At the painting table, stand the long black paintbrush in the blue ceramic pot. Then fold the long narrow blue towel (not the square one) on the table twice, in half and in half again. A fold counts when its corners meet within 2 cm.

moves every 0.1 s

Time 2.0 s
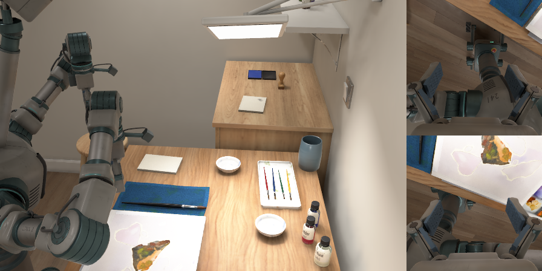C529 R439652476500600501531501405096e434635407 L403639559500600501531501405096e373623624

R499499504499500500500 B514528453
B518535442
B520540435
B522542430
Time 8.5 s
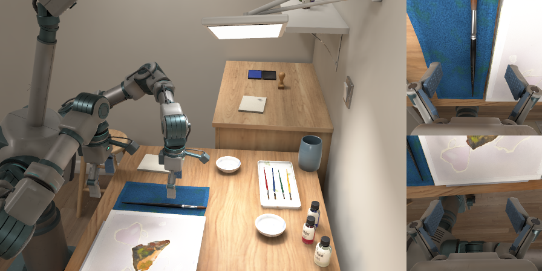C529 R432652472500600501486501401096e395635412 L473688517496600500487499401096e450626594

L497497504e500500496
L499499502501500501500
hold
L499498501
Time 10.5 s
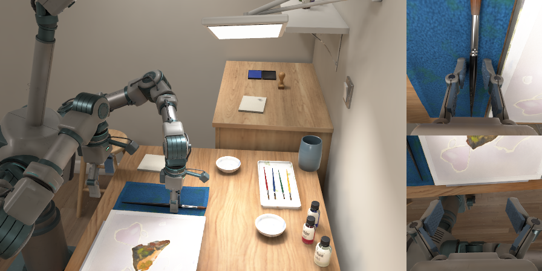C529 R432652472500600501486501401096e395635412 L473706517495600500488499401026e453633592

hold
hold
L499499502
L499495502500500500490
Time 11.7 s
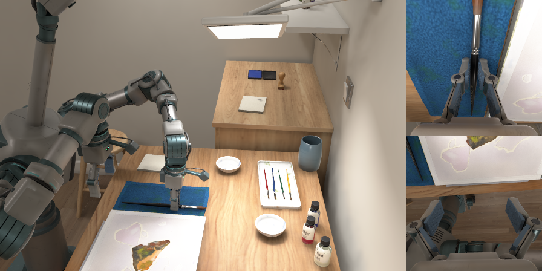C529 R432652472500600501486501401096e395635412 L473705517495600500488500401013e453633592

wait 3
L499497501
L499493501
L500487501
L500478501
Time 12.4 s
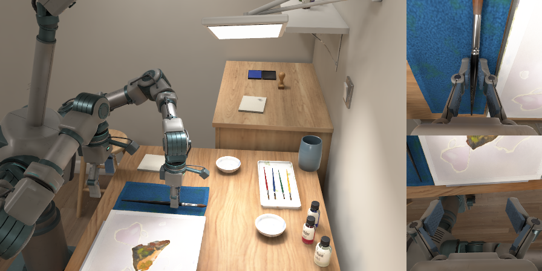C529 R432652472500600501486501401096e395635412 L473701517495600500488500401012e453632593

L499471501
L499475501e495490497
L499484501e497494495
L500491501
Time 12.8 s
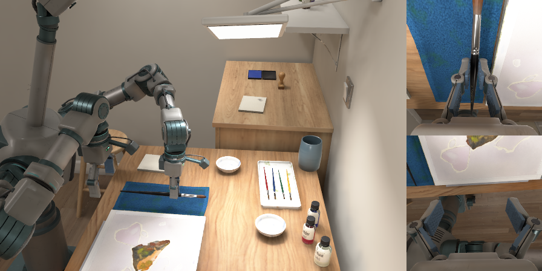C529 R432652472500600501486501401096e395635412 L473693517495600500488500401012e450627593

hold
hold
L499499501
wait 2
L498498501
L498498502
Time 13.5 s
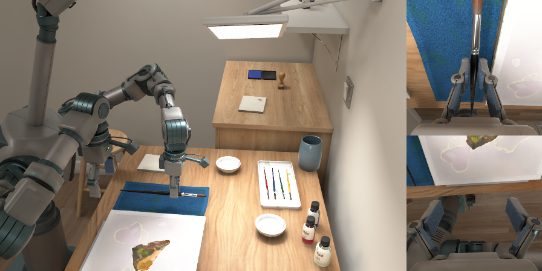C529 R432652472500600501486501401096e395635412 L473692517495600500488500401012e450627593

hold
hold
L499498501
hold
L501496502500500499500
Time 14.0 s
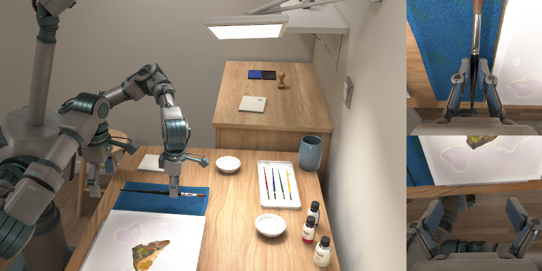C529 R432652472500600501486501401096e395635412 L473692517495600500488500401012e450627593

L505491504500500496500
L511483508499500492500
L519474512498500488500
L525466515498500485500
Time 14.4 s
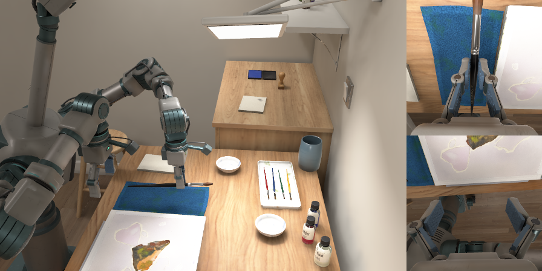C529 R432652472500600501486501401096e395635412 L479684521509600499488500401012e448623597

L529461517498499482500e488481514
L531460518498499481500e487481514
L532461519498500480500e488485516
L534463520498500480500e490489515
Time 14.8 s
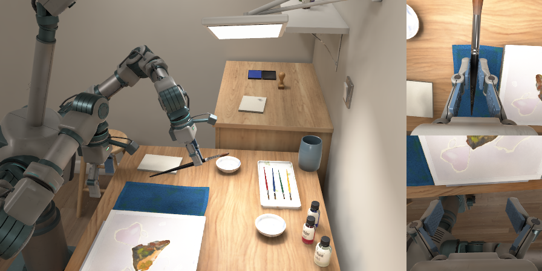C529 R432653472500600501486501401096e395635412 L493667528537593496488500401012e442615604

L536465521498500480500e491491515
L538467522498500479500e492493515
L538469523498500479500e496499516
L540472524497499479500e503509518
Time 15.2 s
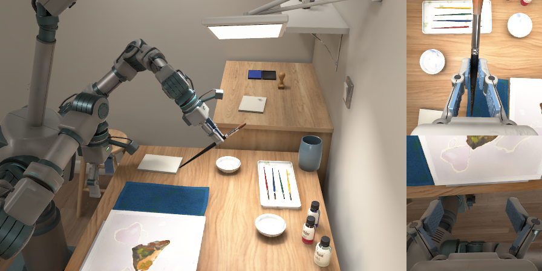C529 R432652472500600501486501401096e395635412 L508655537560580494488501401012e438611612

L542475524497499480500e505512518
L542478525498500480500e504510515
L542479526498500479500e503509513
L543482526498500480500e505512512
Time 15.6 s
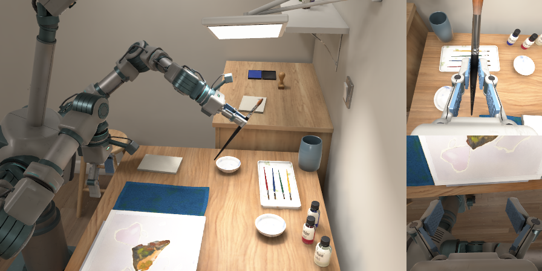C529 R432652472500600501486501401096e395635412 L529644549583555491489501401012e439615620

L544486526498500481500e508515509
L544488526497500480500e509517508
L544489527497500480500e511519506
L544489527498500481500
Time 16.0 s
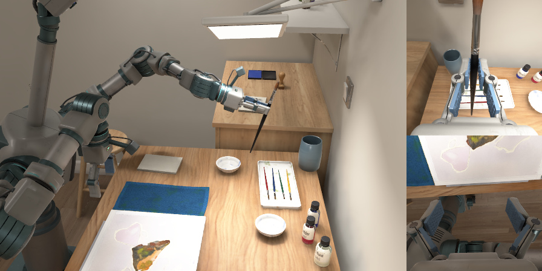C529 R432652472500600501486501401096e395635412 L549639560595529490490501401012e442621624

L544489527498500481500
L544489526497500480500
L544489526497500480500
L542489525498500481500e519535488
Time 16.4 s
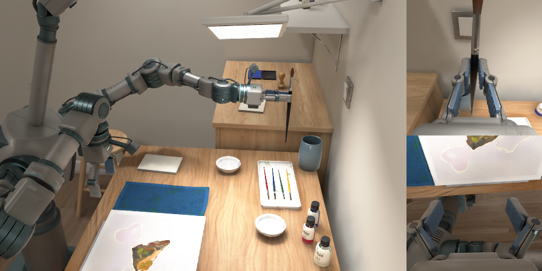C529 R432652472500600501486501401096e395635412 L567634570599504490490500401013e448633625

Re502500501 L538490523498500483500e519535482
L529493518498500486500e518533480
L519496513499499490500
L509499507499499495500
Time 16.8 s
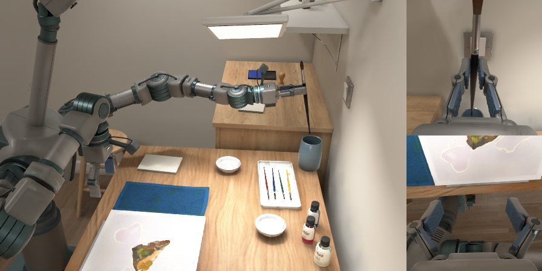C529 R432652472500600501486501401096e395635412 L581631578598483491491500400012e454644619

L502498503499500498500
hold
hold
hold
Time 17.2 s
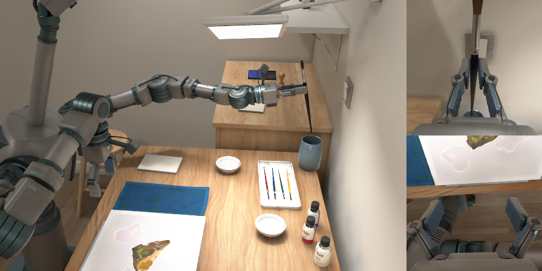C529 R432652472500600501486501401096e395635412 L581631579598482491490500400012e455646618

hold
hold
L497498500
L497498499
L498498500
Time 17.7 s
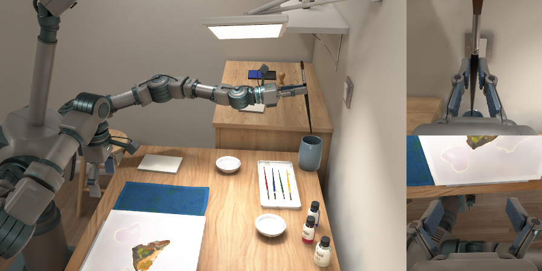C529 R432652472500600501486501401096e395635412 L581631578598482491490500400012e455646618

hold
hold
L500503502
L502509504
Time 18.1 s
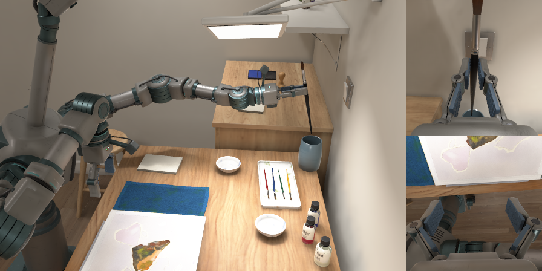C529 R432652472500600501486501401096e395635412 L582632579598482491490500400012e455646618

L505520505
L507529506
L505536504e506526492
L503538502
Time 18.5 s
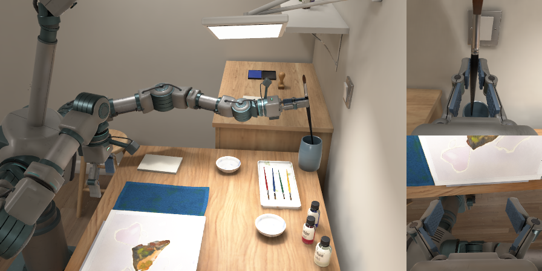C529 R432652472500600501486501401096e395635412 L585646580598482491490500400012e457655617

L501538500
L501537500
L501531500
L499523501
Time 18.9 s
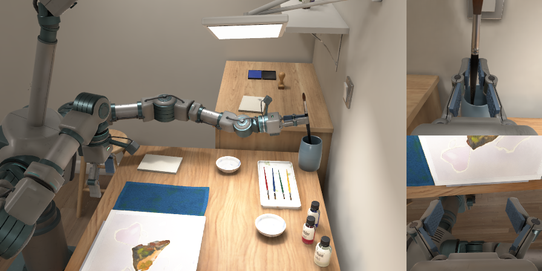C529 R432652472500600501486501401096e395635412 L587662580598482491490500400012e458665616

L498514500
L498509501e502506491
hold
L498502500500500501525
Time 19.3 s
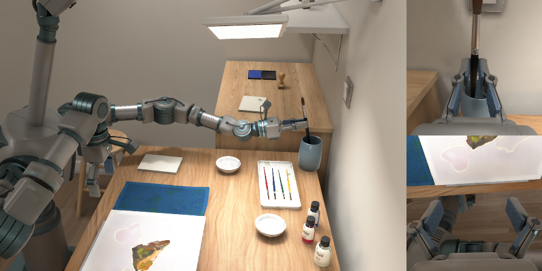C529 R431652472500600501486501401096e395635412 L586665581598481491491500400013e458668615

hold
hold
hold
hold
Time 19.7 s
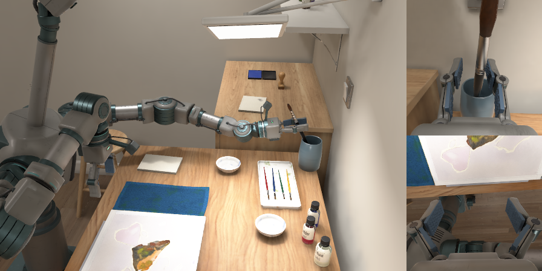C529 R432652472500600501486501401096e395635412 L587666580598482491491499400038e458668615

L497498500
hold
hold
hold
hold
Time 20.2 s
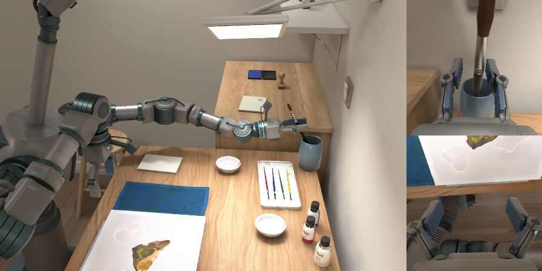C529 R432652472500600501486501401096e395635412 L587666580598483491491499400038e458668615

hold
hold
L497497501
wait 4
R498500502501500501500
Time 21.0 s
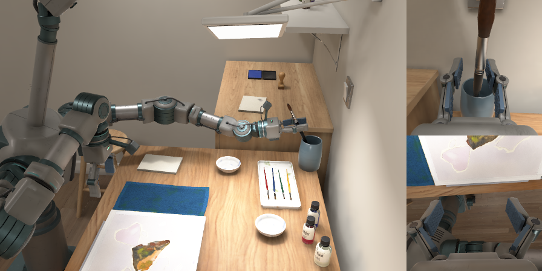C529 R432652472500600501486501401096e395635412 L586666580598482491491499400038e458668615

R496502505503501503500
R494505509505502505500
R492507512507502508500
R489508515510503510500
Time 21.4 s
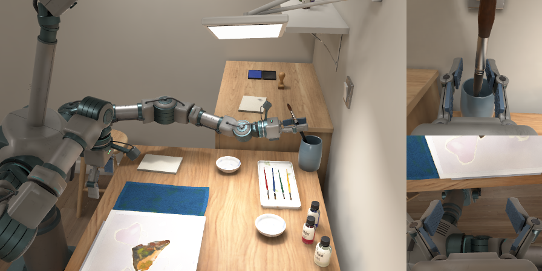C529 R429655476490599510483508402096e396637411 L586666580598483491491499400038e458668615

R487508518512504512500e502508498
R484507521513506515500e503510498
R482505524514507519500e504511498
R481503526516509522500e502512497
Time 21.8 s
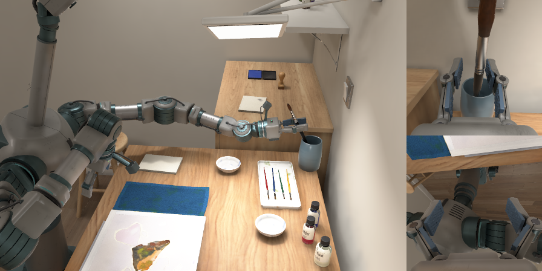C529 R422659486468590531470521407096e396641410 L587666580598483491491499400038e458668615

R481498527517511525500
R481492528518513529500
R484485528518514533500
R489479527517516537500e501517496
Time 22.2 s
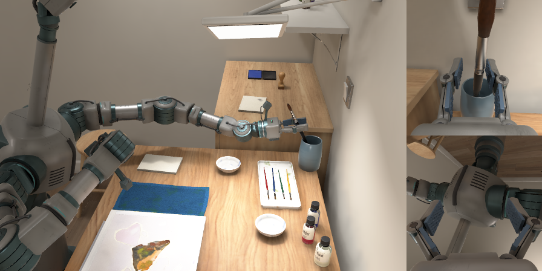C529 R416656496445563555445524420096e397647408 L586666580598483491491499400038e458667615

R495474525516517541500
R504469522515518545500
R516468517514518550500
R530469511513518554500e496520495
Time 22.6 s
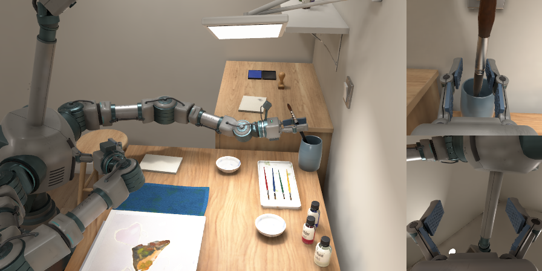C529 R418644506440508579420491440096e396656406 L586666580598483491491499400038e458667615

R543473504512518558500
R554481499511516561500
R563490497511515561500e498519498
R567494504509515557500e502510500
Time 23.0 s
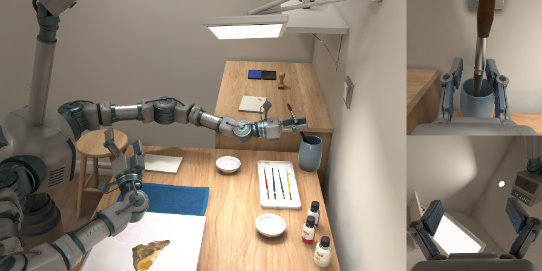C529 R445636506486452587449429452096e393663404 L586666580598483491491500400038e458668615

R562497515504514551500e509503504
R552503522499512547500e512496507 L498495502500500499500
R544515524496509546500e512494507
R535528525493507547500e513494508
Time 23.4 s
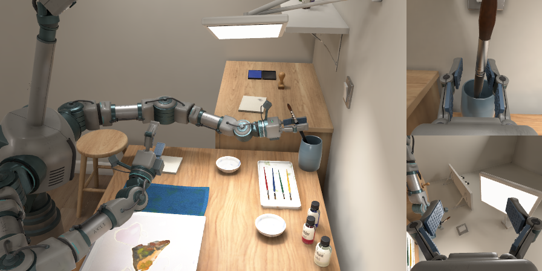C529 R465639514528458587494409458096e397662406 L587666581598482491491500400038e458667615

R523539528490504547500e514495508 L497500500
R508540531488501544500e517492509
R495534533485499540500
R484530533483498537500
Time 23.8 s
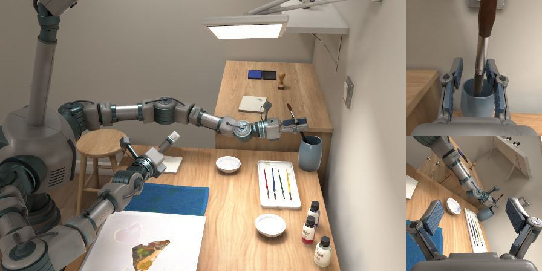C529 R469658528543506590558422477096e403659410 L587666581598482491491500400038e458668615

R477529529482499534500
R473530522481501532500
R469530514479502529500e516481516
R467528507478503527500e515484515
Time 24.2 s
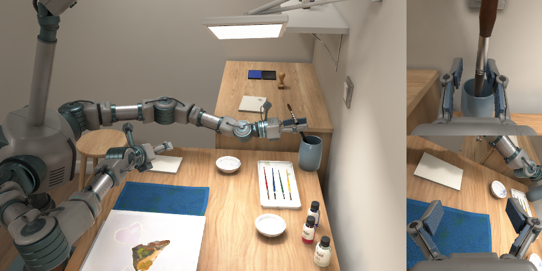C529 R457671536533549581588452494096e410649416 L587666581598482491491500400038e458668615

R466525500478504525500e514484516
R466523494478505521500e512484516
R467520489478505518500e510486515
R469515486478506516500e509485514
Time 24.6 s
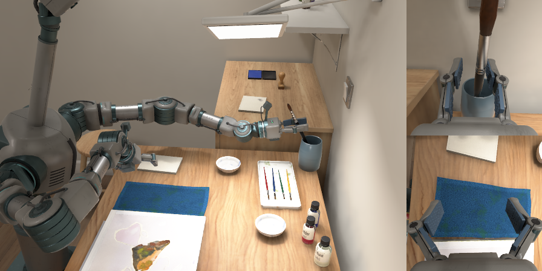C529 R443681532518580557598480497096e414642422 L587666581598482491491500400038e458668615

R471512484479506514500e509487515
R474509482480506511500e507488513
R477506481481505509500e506489512
R480503482482505507500e506489513
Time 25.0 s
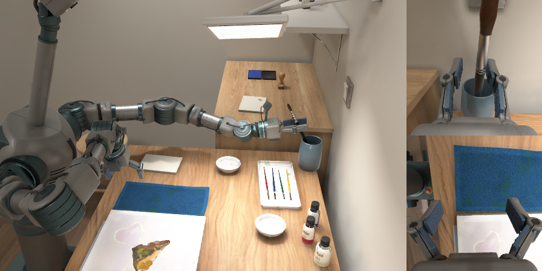C529 R432685524509595530599493492096e416635428 L587666581598482491491500400038e458668615

R482501483484505505500e505492509
R485500484487504504500e504495509
R489499487489503503500e504497505
R492498490492502502500
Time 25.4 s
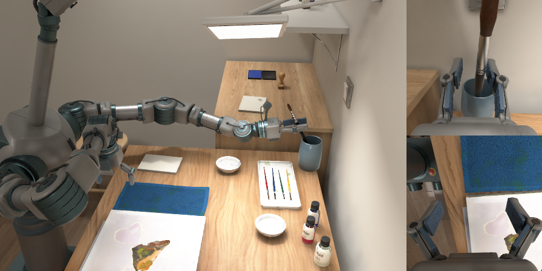C529 R427685517505599511599496487096e417631432 L587666581598482491491500400038e458668615

R493498493494501501500
R496498496496501501500
R498499498
hold
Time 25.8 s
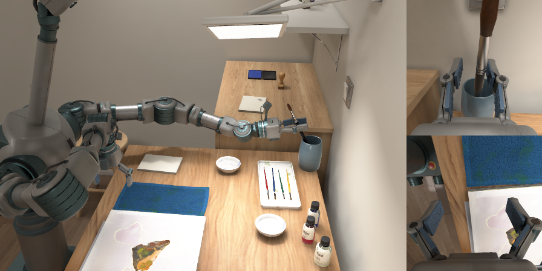C529 R425685516504600506599497486096e417630433 L587666581598482491491500400038e458668615

L497497499
hold
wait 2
R499498500
R498497500
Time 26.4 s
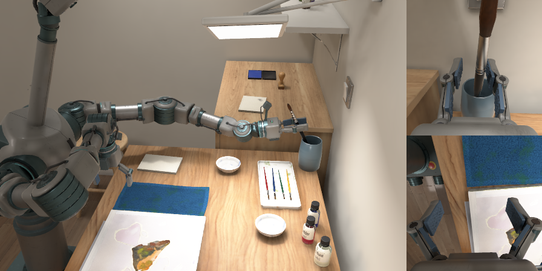C529 R425685516504600506599497486096e417630433 L587666581598482491491500400038e458668615

hold
hold
hold
L492496500
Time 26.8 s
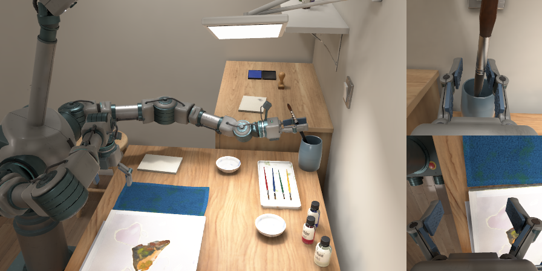C529 R425685516504600506599497486096e417630433 L586666581598482491491500400038e458668615

L484495501
L472493503
L461491503
L453491504e482488542
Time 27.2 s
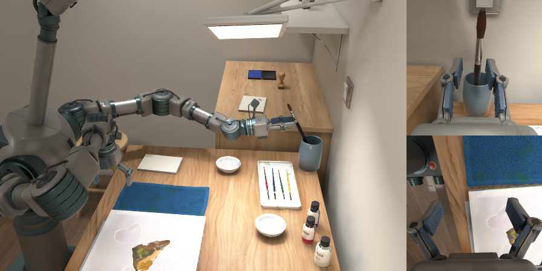C529 R425685516504600506599497486096e417630433 L573664582598482491491500400038e454665629

L449491503501501501500
L447493500504503503500
L448497497506505504500e478490534
L450501494509508506500e478488530
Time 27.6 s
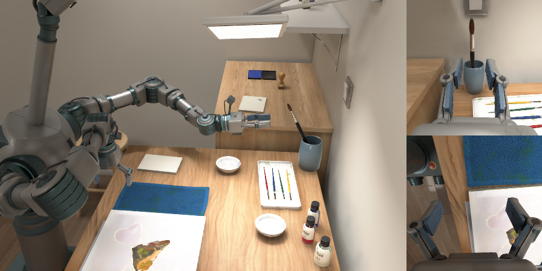C529 R425685516504600506599497486096e417630433 L551663582598488485485506401038e444659647

L452504491511510508500e478485526
L452507488514512511500
L450509485516513512500
Re501502499 L449511484517514513500e478477515
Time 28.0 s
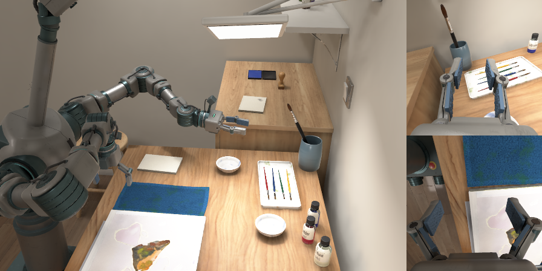C529 R425685516504600506599497486096e417630433 L529668577594509467466523409038e433652658

L450512485517514514500e479472511
L450511485517514513500e481476509
L449511485517514513500e485486507
L449511485518514514500e489492506
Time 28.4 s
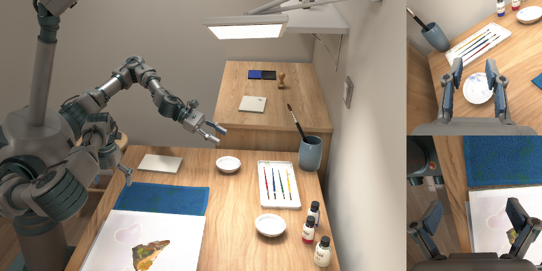C529 R425685516504600506599497486096e417630433 L508673571582537455444535425038e424643663

L449511485518515514500e493494503
L448512485517515514500e497496501
L448512485517514514500e502495497
L448511485518514514500
